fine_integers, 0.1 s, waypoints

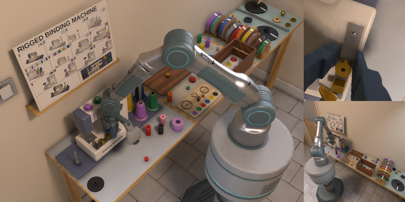R 392 467 102, 7 2 -100, -95 -29 -7, 27. Base. Camera -488 799 1341, 58 -35 -74, -52 -85 0
39196,46684,10185,-24795,18324,-593,2747,0,0,0

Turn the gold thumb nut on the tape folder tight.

38194,49732,10093,-24779,18312,-636,2745,-48,92,0
